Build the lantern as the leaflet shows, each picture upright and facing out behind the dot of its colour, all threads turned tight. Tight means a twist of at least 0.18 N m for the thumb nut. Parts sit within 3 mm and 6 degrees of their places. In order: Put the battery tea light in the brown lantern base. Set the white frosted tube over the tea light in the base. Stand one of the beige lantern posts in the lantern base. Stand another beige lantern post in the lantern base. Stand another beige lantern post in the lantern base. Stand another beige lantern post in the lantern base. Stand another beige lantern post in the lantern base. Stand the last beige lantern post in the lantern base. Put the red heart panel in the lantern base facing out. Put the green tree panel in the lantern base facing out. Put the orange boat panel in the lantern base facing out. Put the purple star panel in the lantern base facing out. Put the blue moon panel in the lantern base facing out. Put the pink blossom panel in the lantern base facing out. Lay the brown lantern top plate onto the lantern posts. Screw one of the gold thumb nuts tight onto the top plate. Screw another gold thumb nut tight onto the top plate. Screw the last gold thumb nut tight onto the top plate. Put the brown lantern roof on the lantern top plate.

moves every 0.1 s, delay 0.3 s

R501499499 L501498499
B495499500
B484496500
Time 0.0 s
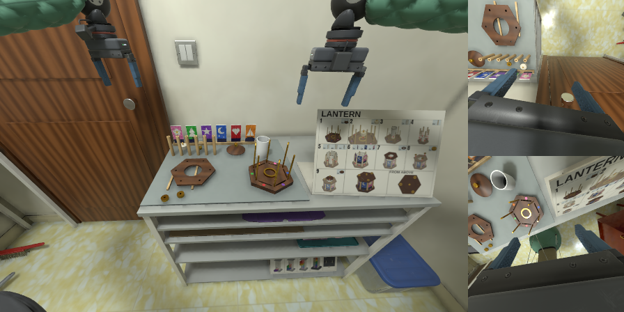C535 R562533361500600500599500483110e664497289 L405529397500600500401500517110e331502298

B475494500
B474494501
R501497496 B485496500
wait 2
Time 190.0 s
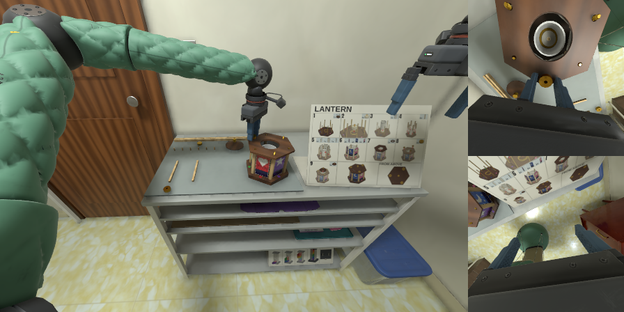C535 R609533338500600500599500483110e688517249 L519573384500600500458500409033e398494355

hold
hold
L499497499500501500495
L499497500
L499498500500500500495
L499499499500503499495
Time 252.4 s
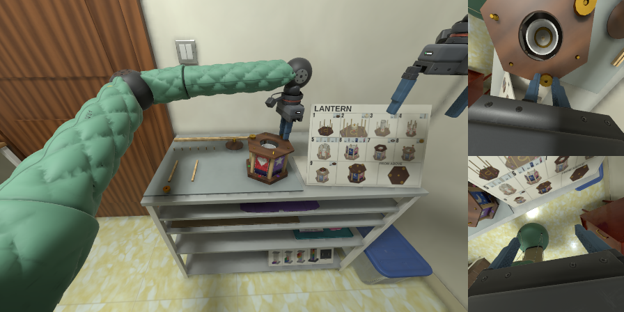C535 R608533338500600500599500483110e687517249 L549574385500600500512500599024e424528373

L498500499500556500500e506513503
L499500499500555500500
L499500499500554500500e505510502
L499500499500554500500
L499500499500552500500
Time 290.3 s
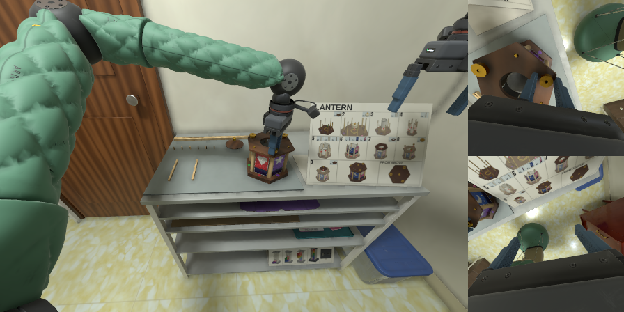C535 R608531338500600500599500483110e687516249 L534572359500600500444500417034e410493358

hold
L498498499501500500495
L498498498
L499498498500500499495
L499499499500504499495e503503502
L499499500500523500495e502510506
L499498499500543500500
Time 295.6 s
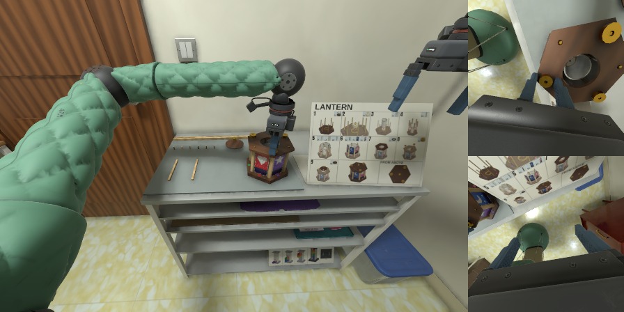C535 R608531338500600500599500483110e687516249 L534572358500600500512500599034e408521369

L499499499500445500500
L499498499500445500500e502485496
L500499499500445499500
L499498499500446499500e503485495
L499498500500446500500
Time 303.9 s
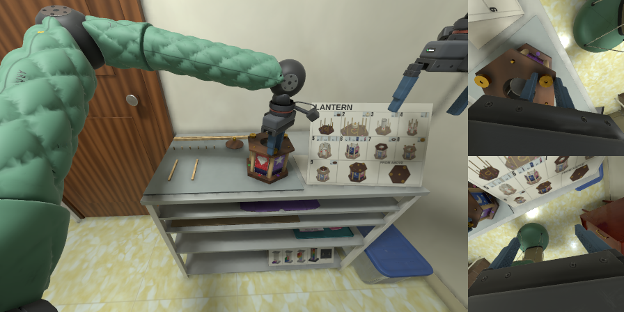C535 R608531338500600500599500483110e687517249 L534572359500600500441500419034e410494359

hold
hold
hold
L498499499500499500495
L498498499
L499498499501500499495
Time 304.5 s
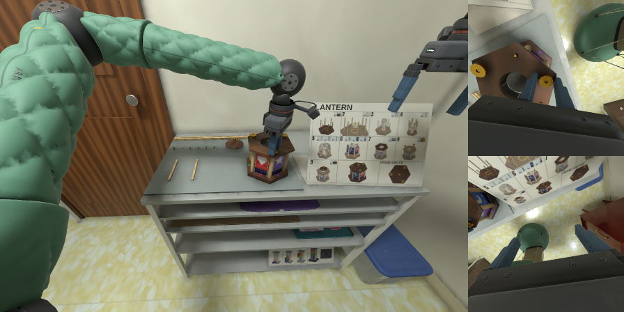C535 R608531338500600500599500483110e687517249 L534572359500600500444500417034e410494359

L499499499501504499495
L499499499500523500495
L499499499500544500500e501520510
L498499499500553500495
L499500499500555500504
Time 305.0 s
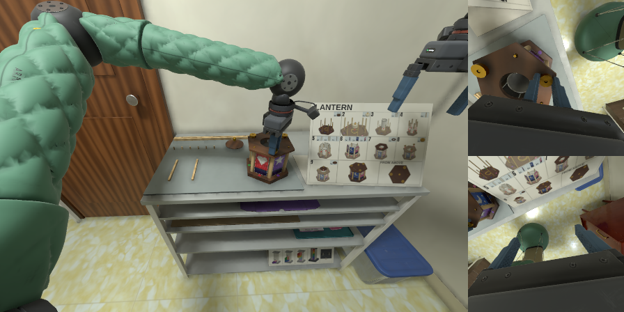C535 R608531338500600500599500483110e687517249 L534572359500600500427500432024e409496360

L499500499500553500500e502523510
L499500500500554500500
L499500499500554500500
L499500499500554500500e503523509
L499501499500555500500
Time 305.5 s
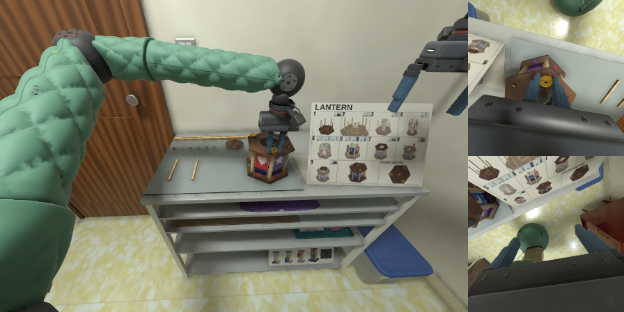C535 R608531338500600500599500483110e687517249 L534572358500600500404500528024e408507364

L499501499500555500500e503522508
L499501499500554500500
L499501499500555500500e504521507
L499501499500554500500
L499501499500554500500e505519506
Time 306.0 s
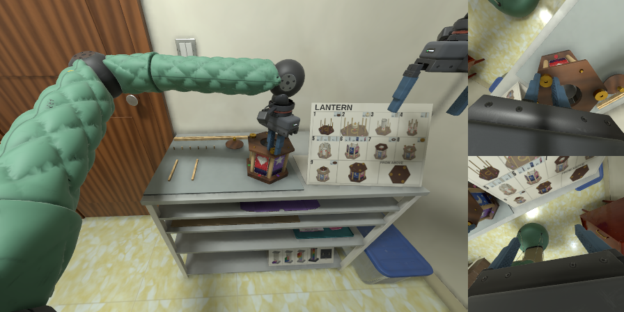C535 R608531338500600500599500483110e687517249 L534572358500600500476500597024e408518368

L499502499500554500500
L499502499500550500500e505517505
L499502499500531500500
L499502499500511500500
hold
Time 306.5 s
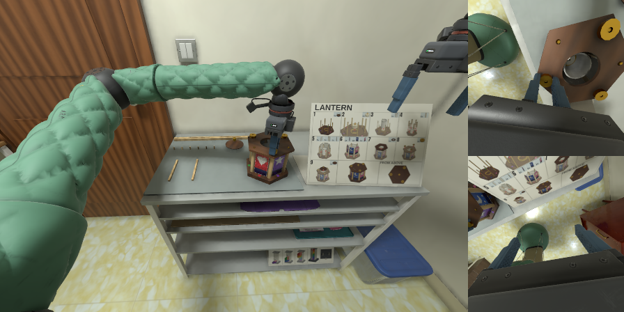C535 R608531338500600500599500483110e687517249 L534572359500600500561500579024e409526370

hold
L499499499500500500500
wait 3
L499500499500504500490
L499502499500510500500
L499502499500512500500
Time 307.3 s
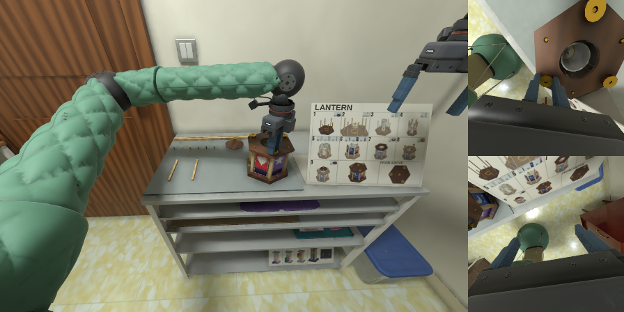C535 R608531338500600500599500483110e687517249 L534572359500600500569500572024e409527370

L499502499500512500500
L499502499500513500500
L499502499500513500500
L499502499500512500500
L499502499500512500500
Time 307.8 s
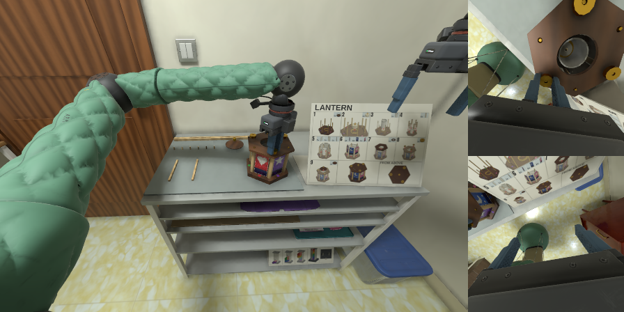C535 R608531338500600500599500483110e687517249 L534572359500600500581500558023e409529371

L499502499500513500500
L499502499500513500500e503503501
L499502499500512500500
L499502499500512501500
L499502499500513501500
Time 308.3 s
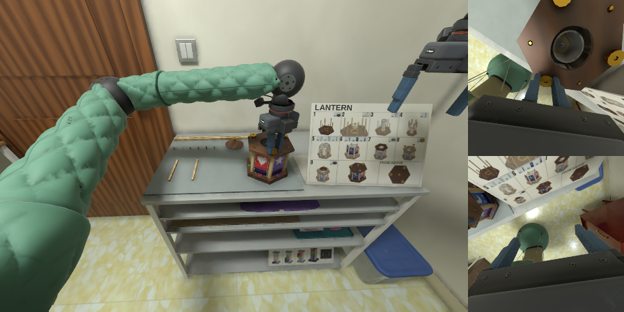C535 R608531338500600500599500483110e687517249 L534572359500600500593500537023e409530371

L499502499500513500500
L499502499500512500500
L499502499500512500500
L499502499500512500500
L499502499500512500500
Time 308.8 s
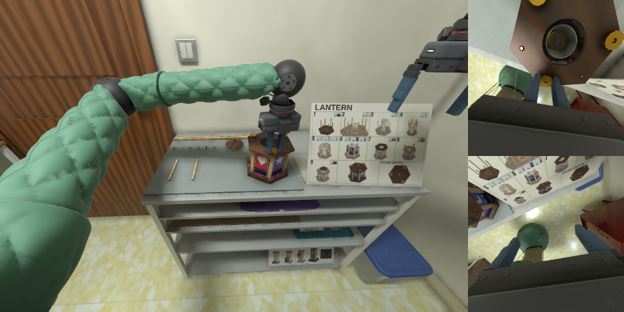C535 R608531338500600500599500483110e687517249 L534572359499600500599501514023e410532371

L499502499500513500500
L499502499500513500500
L499502499500513500500
L499502499500512500500e502504501
L499502499500512500500
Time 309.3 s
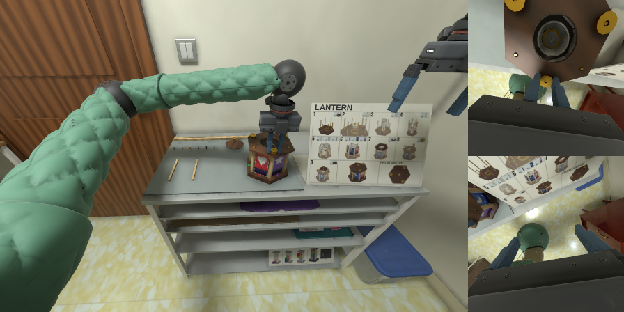C535 R608531338500600500599500483110e687517249 L534572359499600500600501491023e410534372

L499502499500512500500
L499502499500512500500
L499502499500513500500
L499502499500513500500
L499502499500512500500
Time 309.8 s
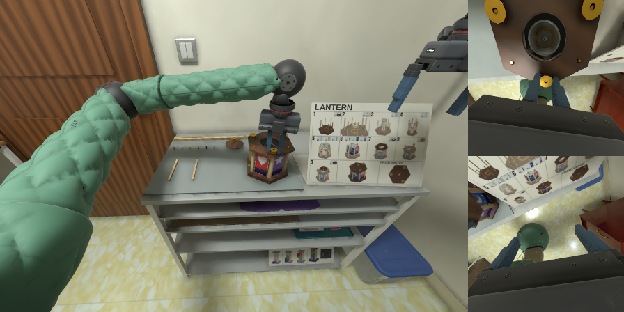C535 R608531338500600500599500483110e687517249 L534572359499600500595501468023e410535372

L499502499500512500500
L499502499500512500500
L499502499500513500500
L499502499500512500500e502504501
L499502499500512500500
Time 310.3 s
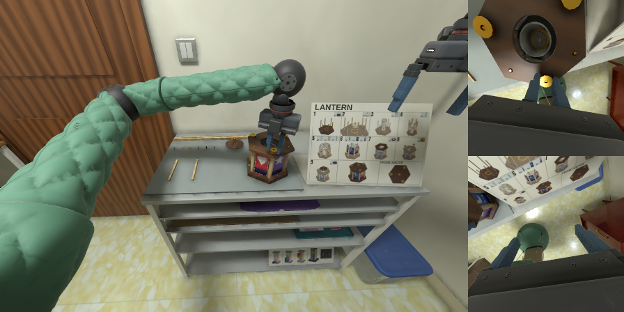C535 R608531338500600500599500483110e687517249 L534572359500600500583501444023e411537372

L499502499500513500500
L499502499500513500500
L499502499500512500500
L499502499500508500500
L499502499500506500500
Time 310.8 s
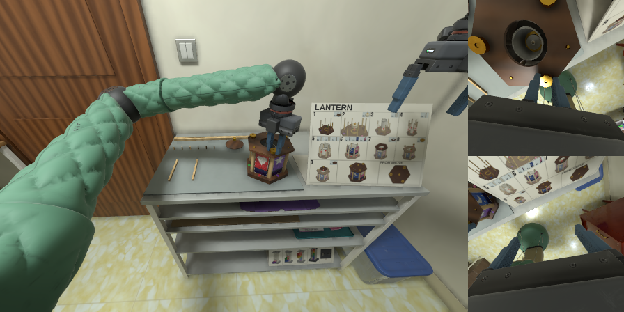C535 R608531338500600500599500483110e687517249 L534572359500600500567501426023e411538373

L499502499500505500500
L499499499500500500500
hold
hold
hold
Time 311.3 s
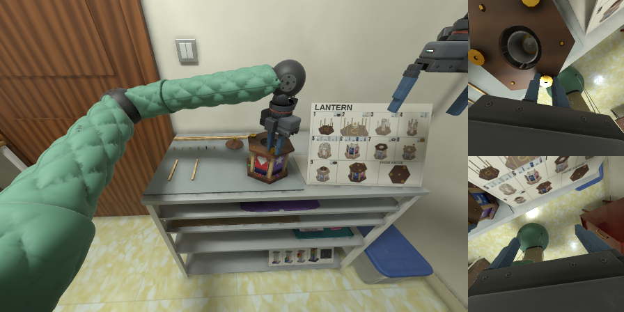C535 R608531338500600500599500483110e687517249 L534572359500600500560501420023e411539373

hold
L499501499
L499503499500501500500
L499503499500507500500
L499503499500513500500
L499503499500510500500
hold
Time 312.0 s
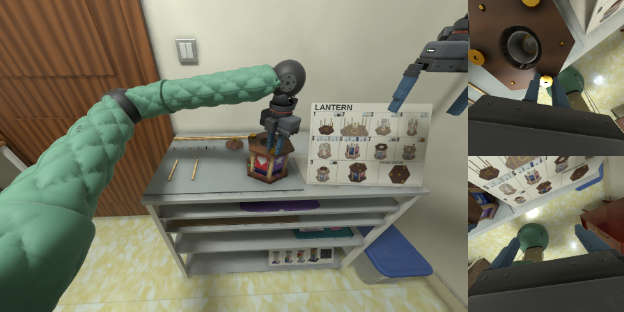C535 R608531338500600500599500483110e687517249 L534572359500600500555501417023e411539373

L499503499500502500500
hold
hold
L499503499500507500500
L499503499500513500500
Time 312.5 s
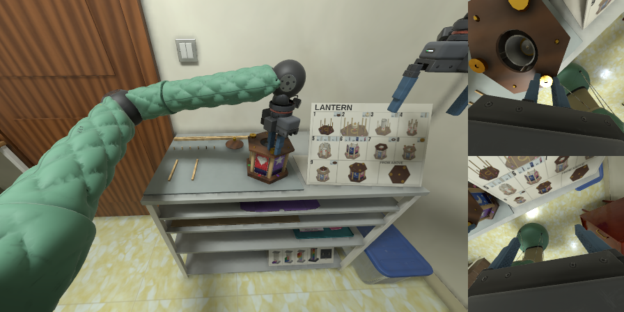C535 R608531338500600500599500483110e687517249 L534572359500600501550501413023e411540373

L499503499500510500500
hold
hold
Re501497502 L499500499
L499498499
